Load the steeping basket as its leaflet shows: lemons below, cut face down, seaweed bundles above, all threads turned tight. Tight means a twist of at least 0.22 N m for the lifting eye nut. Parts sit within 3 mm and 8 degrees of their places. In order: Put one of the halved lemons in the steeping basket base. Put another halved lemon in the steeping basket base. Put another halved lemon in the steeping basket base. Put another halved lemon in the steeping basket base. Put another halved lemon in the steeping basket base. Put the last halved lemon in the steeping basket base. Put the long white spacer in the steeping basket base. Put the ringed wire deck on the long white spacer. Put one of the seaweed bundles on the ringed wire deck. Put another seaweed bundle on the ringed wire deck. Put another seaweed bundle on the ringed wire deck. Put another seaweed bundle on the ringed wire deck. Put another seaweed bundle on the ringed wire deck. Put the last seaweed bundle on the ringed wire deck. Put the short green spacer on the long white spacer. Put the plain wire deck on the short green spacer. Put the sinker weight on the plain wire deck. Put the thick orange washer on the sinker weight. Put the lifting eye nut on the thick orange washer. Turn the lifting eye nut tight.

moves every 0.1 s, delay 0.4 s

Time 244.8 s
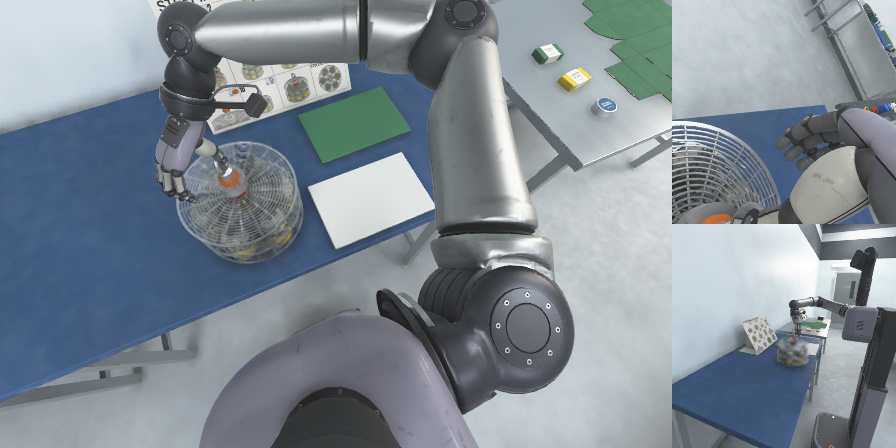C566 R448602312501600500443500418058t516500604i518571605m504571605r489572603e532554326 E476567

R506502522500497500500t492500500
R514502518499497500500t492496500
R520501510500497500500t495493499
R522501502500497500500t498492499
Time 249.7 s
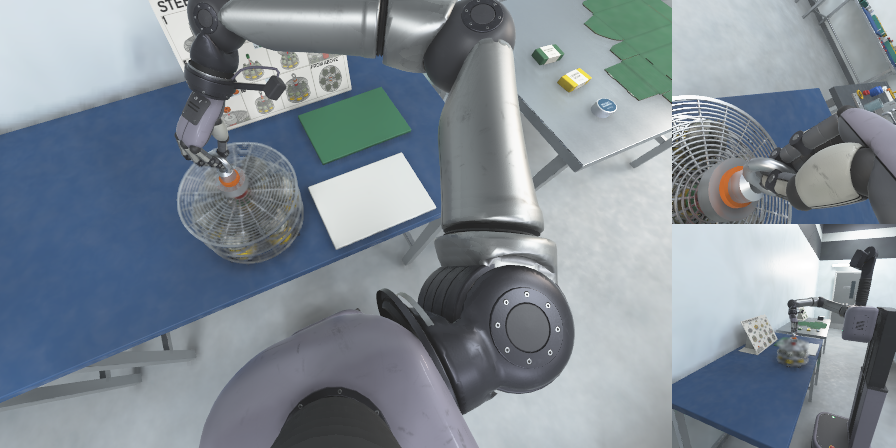C566 R453602322501600500432500427000t513536604i518542605m506539604r489551602e539554326 E476567

R498497498501527500500i498482490
R498497498500527500500t506529483
R498497498500527500500
R498497498500526500500i498483491
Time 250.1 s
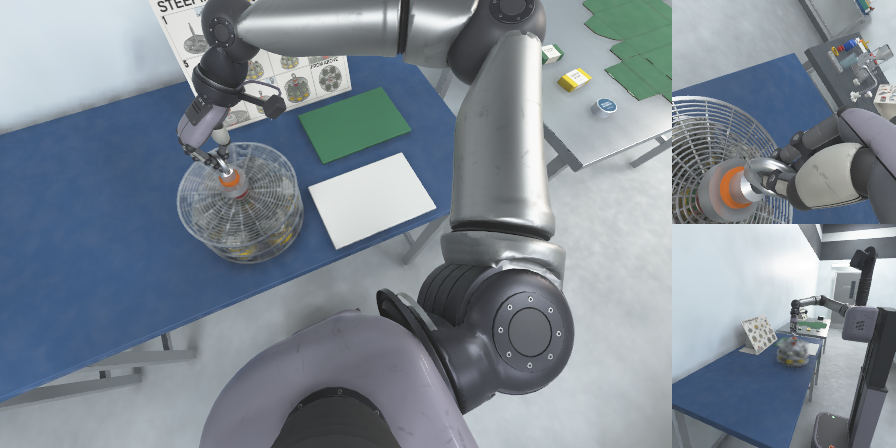C566 R453602322501600500416500445000t512536603i517542605m502539603r489551602e542552325 E476567

R498497498500526500500
R498497498500526500500
R498497498500527500500
R498497498500527500500
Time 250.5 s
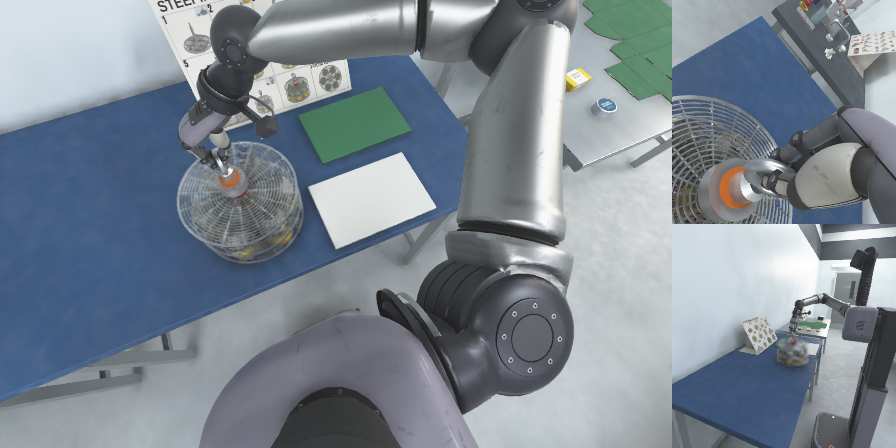C566 R453602322501600499404500471000t512536603i518541605m502539603r489551602e546547324 E476567

R498497499500527500500e492466482
R498497499500527500500
R498497499500527499500t507529483m502493496
R498496499500527499500e481466477
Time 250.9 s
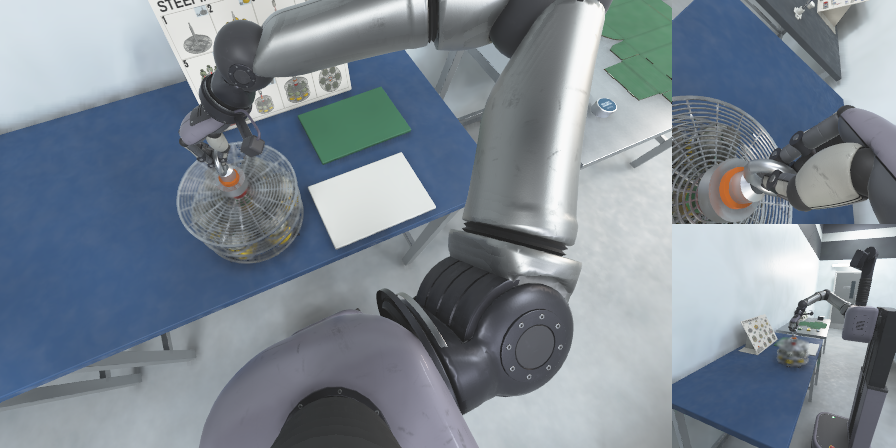C566 R452602322500600499400500497000t511536603i518541605m502539603r489552602e547540320 E476567

R498496499500527499500e480468476
R498496500500528500500e479472477
R498496500500528500500e478475477
R498496500500528500500t509530483i498486492m502492495r501492497e479479479
